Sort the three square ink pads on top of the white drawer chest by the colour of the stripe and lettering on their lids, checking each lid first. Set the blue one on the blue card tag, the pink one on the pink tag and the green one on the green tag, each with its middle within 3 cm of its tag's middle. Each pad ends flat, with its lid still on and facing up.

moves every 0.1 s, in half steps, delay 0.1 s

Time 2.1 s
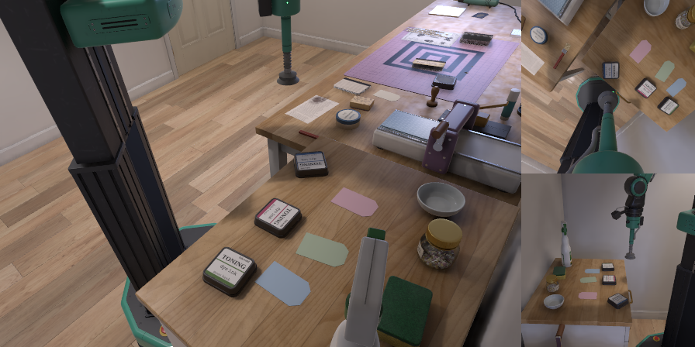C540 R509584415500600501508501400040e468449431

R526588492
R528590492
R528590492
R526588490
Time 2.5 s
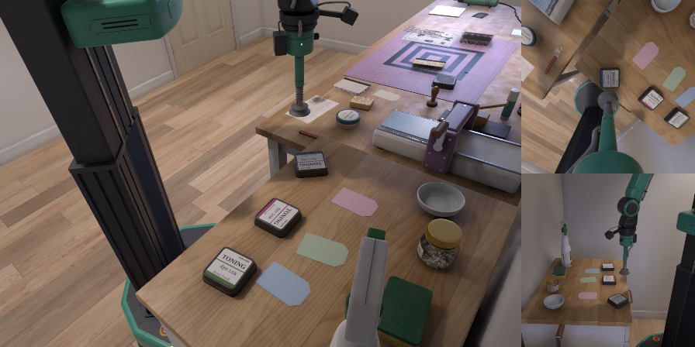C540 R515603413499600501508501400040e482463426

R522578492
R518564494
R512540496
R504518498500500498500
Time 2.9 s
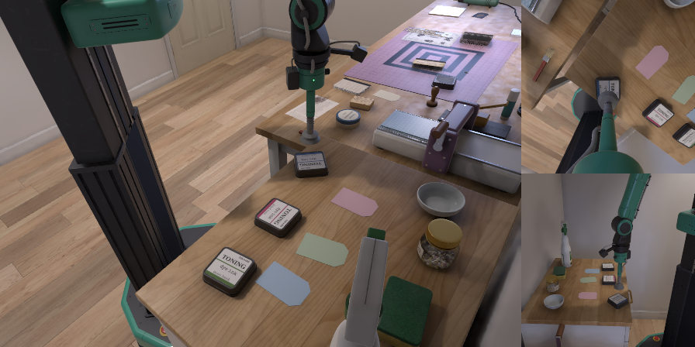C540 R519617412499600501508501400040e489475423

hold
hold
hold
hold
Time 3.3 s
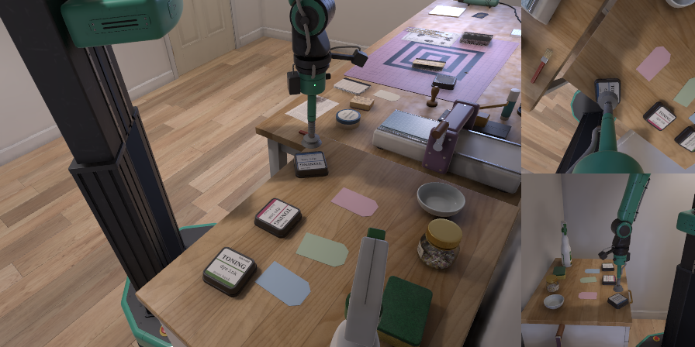C540 R519617412500600501508501400040e489475423

hold
R496496498
hold
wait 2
R500526500500500500460
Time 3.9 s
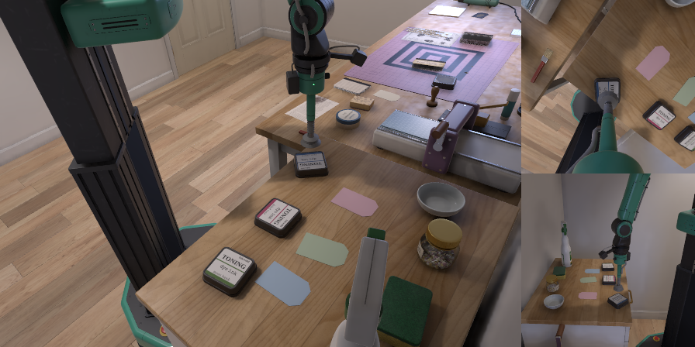C540 R519617412500600501508501400040e489475423

R500552500
R496560502
R500546500
R500532500
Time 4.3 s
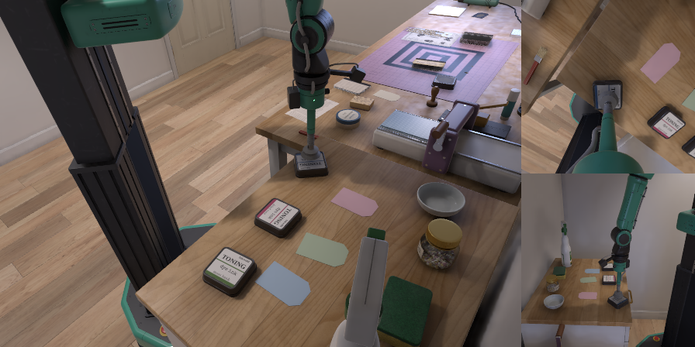C540 R519627412500600501508501400000e493484421

R498520500
R498510500
hold
hold
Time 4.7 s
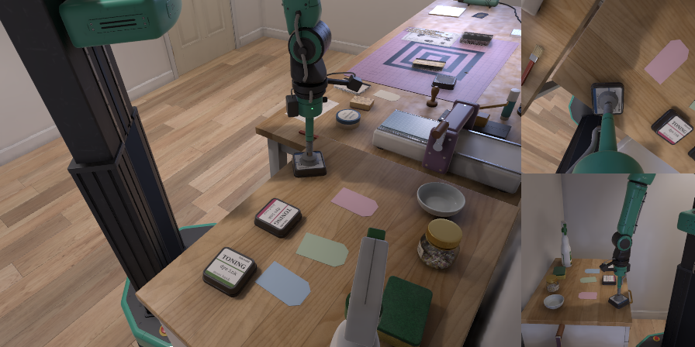C540 R518630413500600500508500400000e494486421

hold
hold
hold
R504502496
R506504496
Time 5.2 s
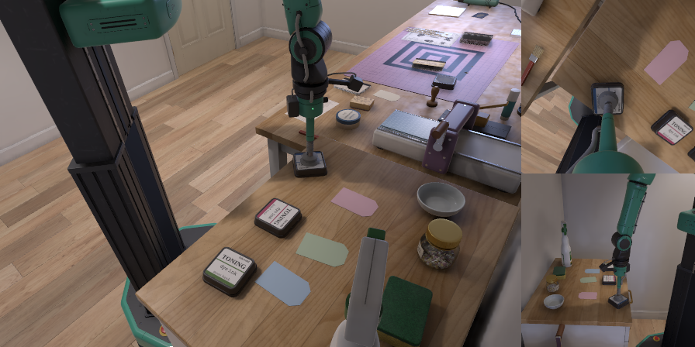C540 R519630412500600500508500400000e494487421

hold
hold
hold
R504478498
R502452494
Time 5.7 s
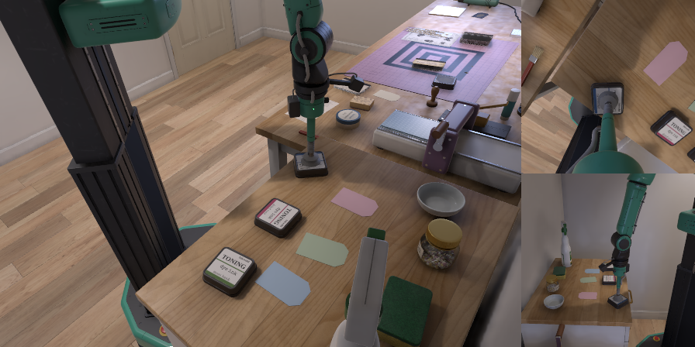C540 R519630412500600500508500400000e494486421

R496430474500504500500
R486432452502508502500
R483452424502508500500
R477482406500508502500
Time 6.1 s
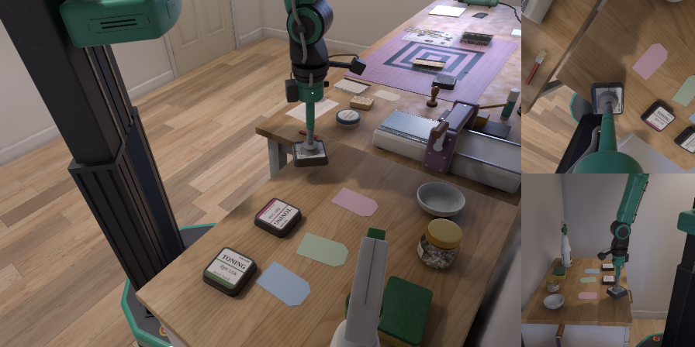C540 R518616406501600501504501400000e487475417

R477500396500510502500
R477504394498510502500
R477504396498508500500
R475504398498508500500
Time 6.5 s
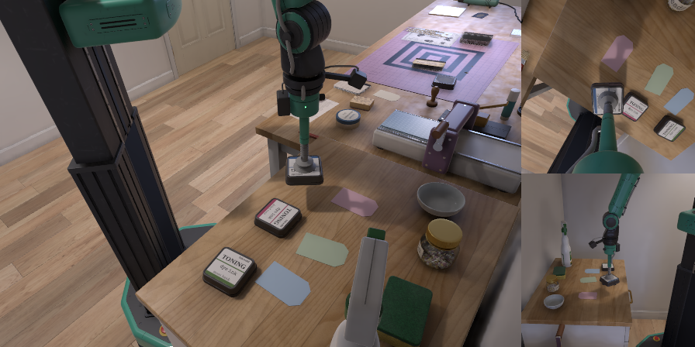C540 R513616385500600501498501400000e481478405

R475504394498510500500
R475506394498510502500
R477506396500508502500
R477504396500508500500
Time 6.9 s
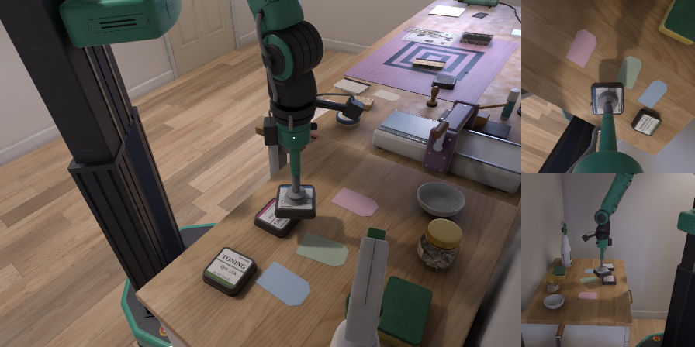C540 R507617363500600501491501400000e475484394

R477504396498510500500
R477504400498510500500
R481504412498510502500
R485504432498508502500
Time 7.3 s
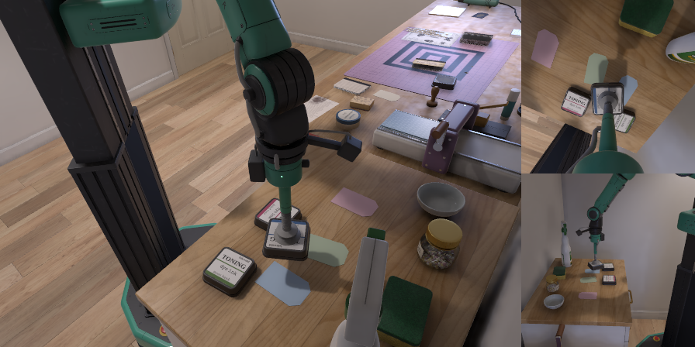C540 R502617342501600501485501401000e470492385

R492504460498506500500
hold
R502502498500500500500
hold
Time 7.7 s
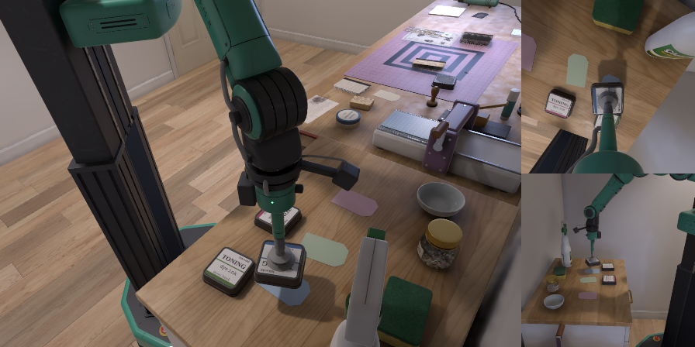C540 R500618335501600500481500402000e469495383

hold
R506526496
R510550496
R508560498
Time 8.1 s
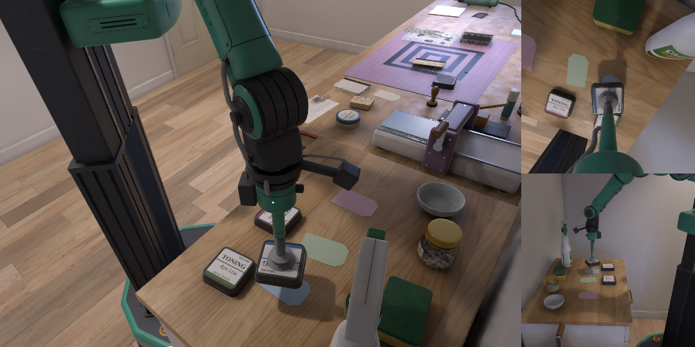C540 R501621335500600501482501402000e470500383

R508548496
R504534496
R502522498
R502510496
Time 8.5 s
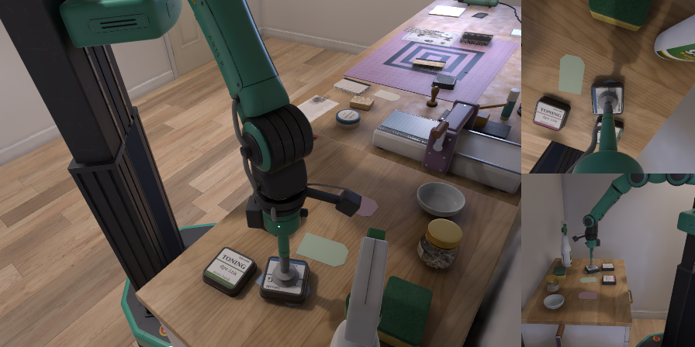C540 R502630335500600501482501402000e470506382

hold
hold
R502504498500500500530
hold
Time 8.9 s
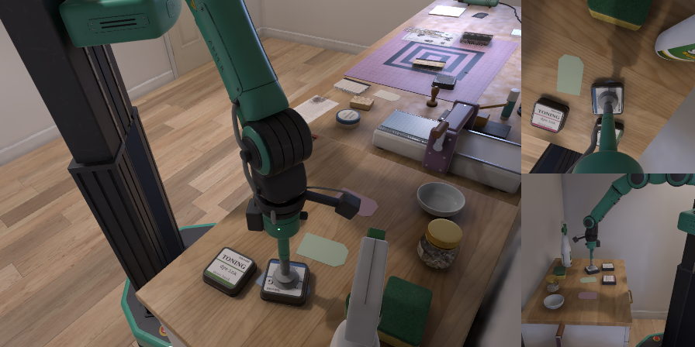C540 R502630335501600500482501402000e470506382

hold
hold
hold
R498498504
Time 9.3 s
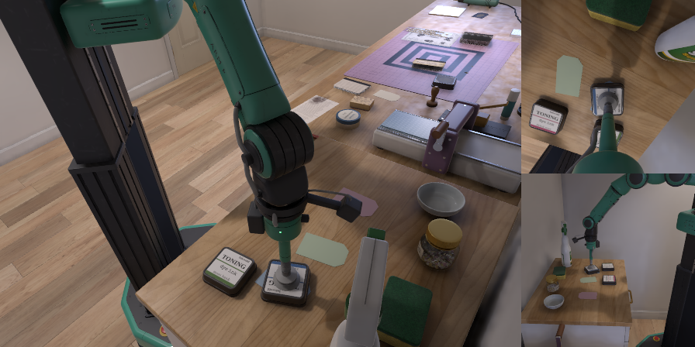C540 R502631334501600501482501402040e470506382

R498486504
R498460504
R484438506500496500500
R460428514500486500500
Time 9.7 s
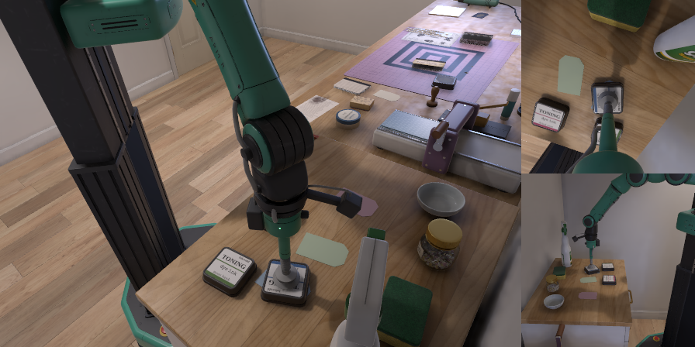C540 R502626335501600500482500402040e469499383

R432444521502478500500
R410470527502474500500
R406498529502476502500
R420506525500476502500
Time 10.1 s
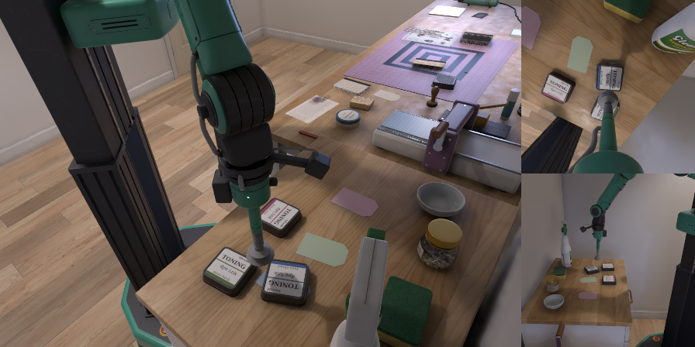C540 R485617340501600501499501400040e461486383

R448506518500482502500
R478502510500490500500
R496500502
hold
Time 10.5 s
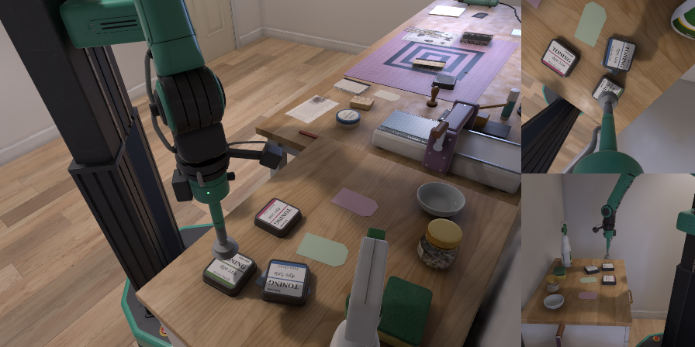C540 R478618342501600500508500400040e457484383

hold
hold
R500498502
R498496504
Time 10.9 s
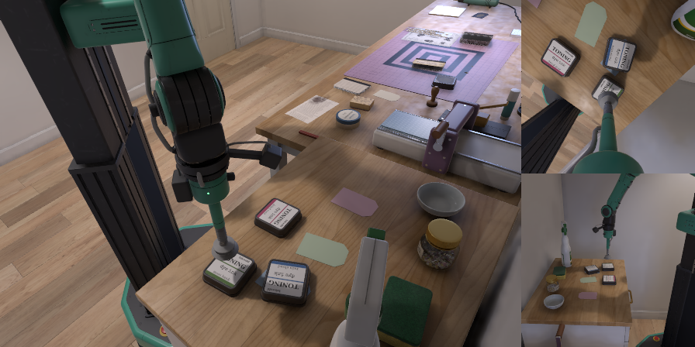C540 R478618341501600501508501400040e458484383

hold
R498498504
hold
hold
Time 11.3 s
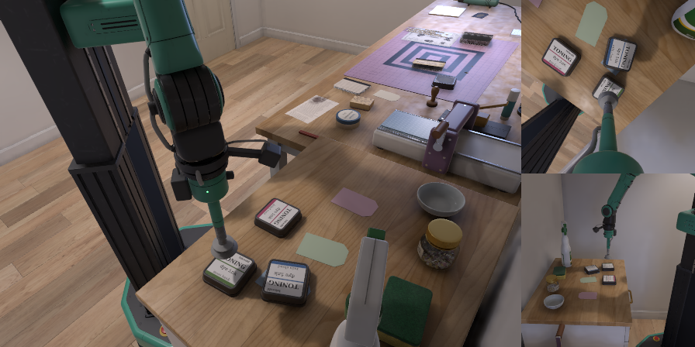C540 R477618342501600501508501400040e457483383

R500502502500500500460
R500526502
R502552500
R502560502
R502548500
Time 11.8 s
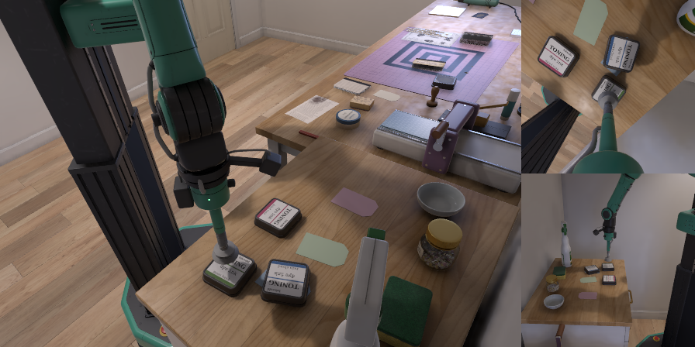C540 R477625342500600501508501400000e458490381

R500534502
R500520502
R500510500
R502508500
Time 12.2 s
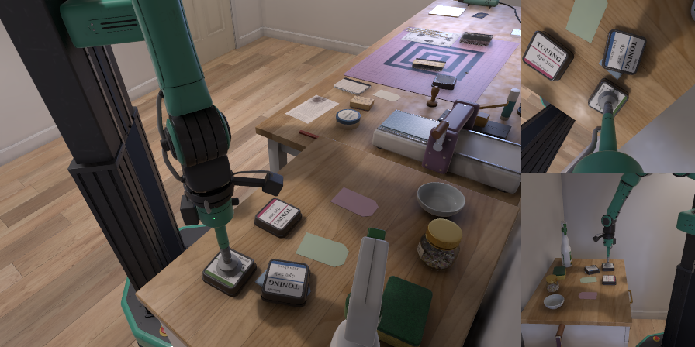C540 R477630342501600500508500400000e459495380

hold
hold
R502484498
R506458500
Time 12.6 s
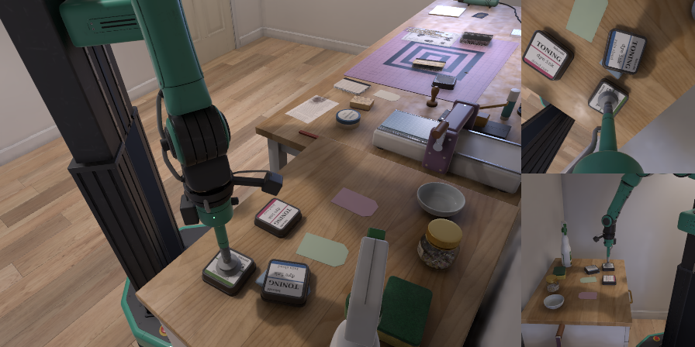C540 R477630342501600501508500400000e459494380

R522432502
R542426510
R568448515
R588478519
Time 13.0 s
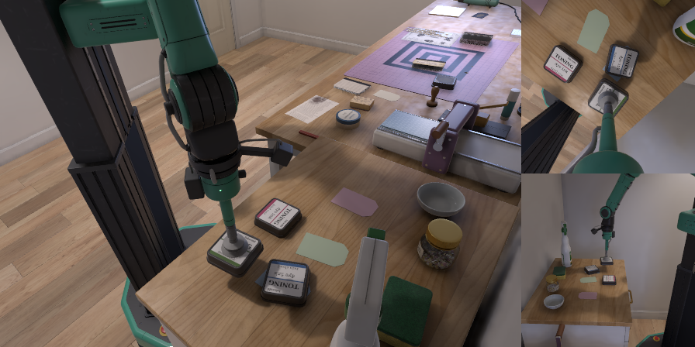C540 R485616344501600500508500400000e462484385

R600500521
R602504519500500500500
R600508521
R598506521
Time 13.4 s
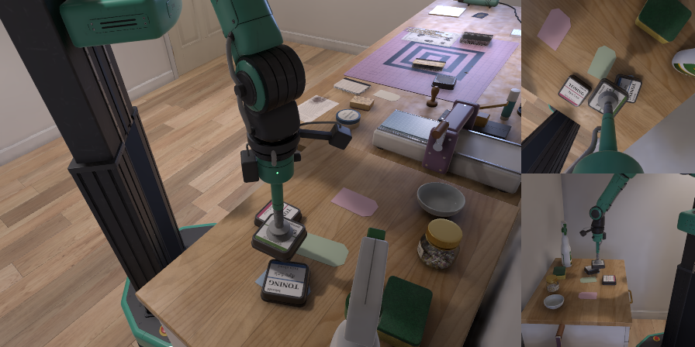C540 R506617349500600501508501400000e473488390

R582506519
R566504513
R538504504
hold
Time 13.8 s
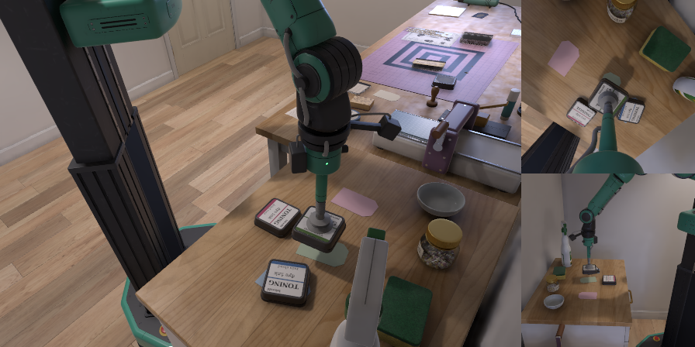C540 R519617353500600501508501400000e480493393

hold
hold
hold
hold
R504502498
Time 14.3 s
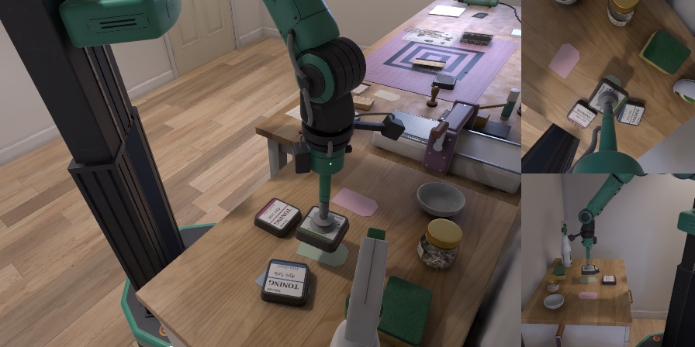C540 R519617353501600501508501400000e480493393

R504504496
hold
hold
hold
hold
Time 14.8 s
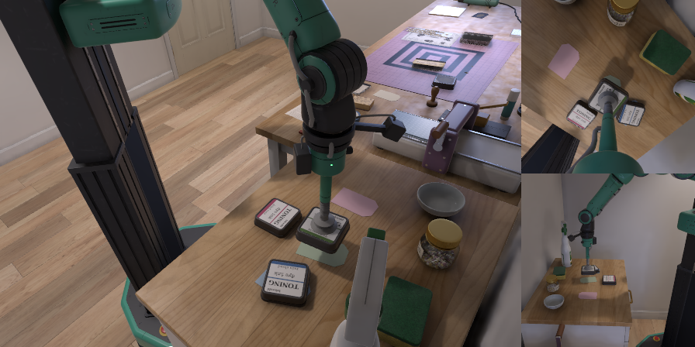C540 R519618352501600501508501400000e480494392

R506526498
R508550496
R506560498
R504548496
R502536498
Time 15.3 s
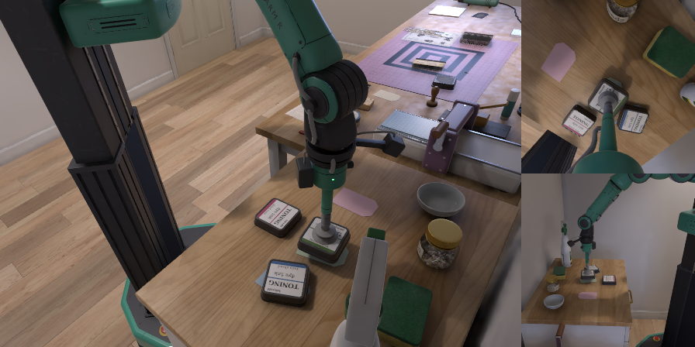C540 R520627352500600501508501400000e481503391

R502522498
hold
R502506498
hold
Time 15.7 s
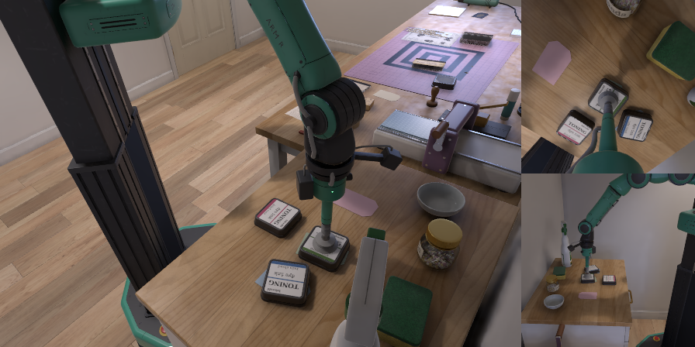C540 R520630352501600501508501400000e481505391

hold
R502506500500500500530
hold
hold
hold
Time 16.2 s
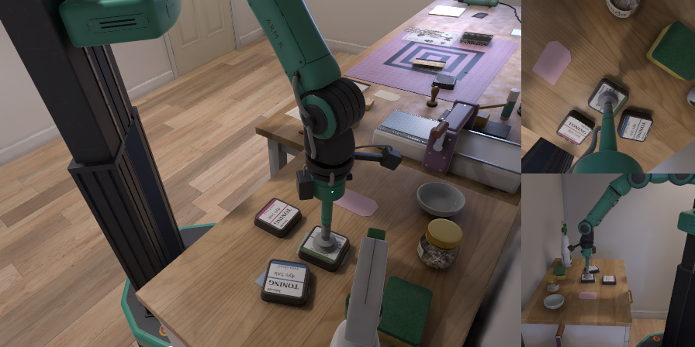C540 R520630352501600501508500400040e481505391

R498500500
hold
R496486502
R498466502
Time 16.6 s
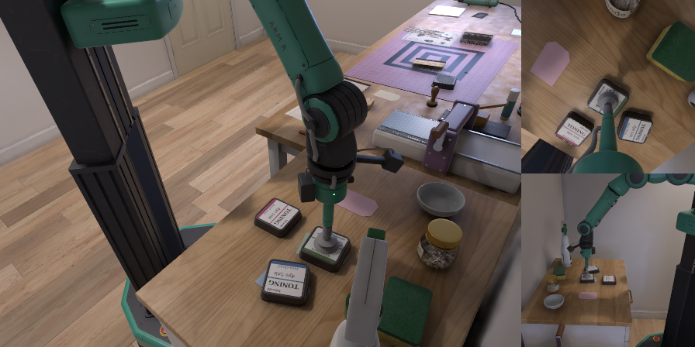C540 R520631352501600501508501400040e481504391

R494446506
R482432518
R466440536
R450464552
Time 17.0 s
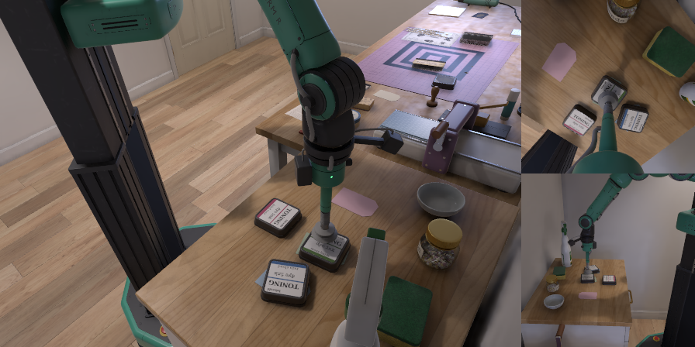C540 R518620354501600500508500400040e479490394

R437488563
R435500565
R441504559
R452506550
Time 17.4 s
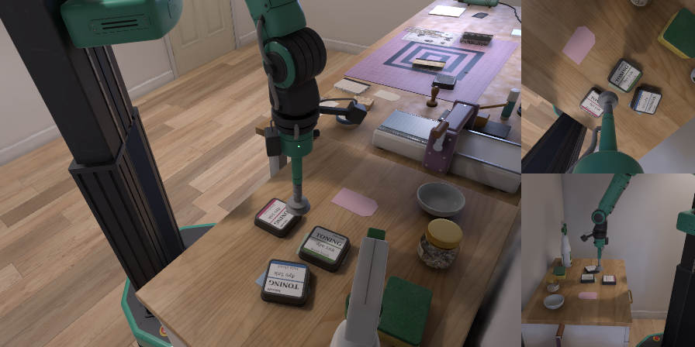C540 R506617366501600500508500400040e475480397

R468504534
hold
R496500504
hold
